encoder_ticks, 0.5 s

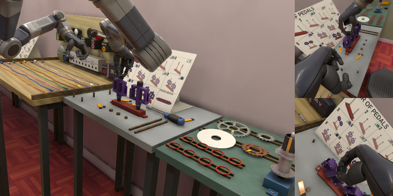R joints 13 46 -81 92 14 -78 59, 466 55 151, 0 0 -100, 97 26 0, 16, tips 15 29 124, 24 57 125, 6 64 125, -10 42 57, -22 41 52. L joints 78 29 -56 93 72 -105 -37, 369 264 180, -33 -34 -88, -72 69 0, 14, tips 18 -27 106, 17 -67 108, 6 -44 74, -10 -40 66, -21 -39 60. Torso joints 694. Base. Camera -260 -757 390, 72 63 -30, 68 -73 9
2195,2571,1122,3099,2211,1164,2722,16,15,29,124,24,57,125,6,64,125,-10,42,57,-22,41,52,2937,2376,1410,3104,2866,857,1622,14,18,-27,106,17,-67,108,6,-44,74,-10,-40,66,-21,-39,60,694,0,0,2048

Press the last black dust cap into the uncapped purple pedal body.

2172,2602,1120,3119,2205,1118,2739,2,15,43,120,22,50,123,6,56,122,-10,42,57,-21,41,51,2937,2377,1410,3104,2866,856,1622,14,18,-27,106,18,-67,108,6,-44,74,-10,-40,66,-21,-39,60,694,0,0,2048
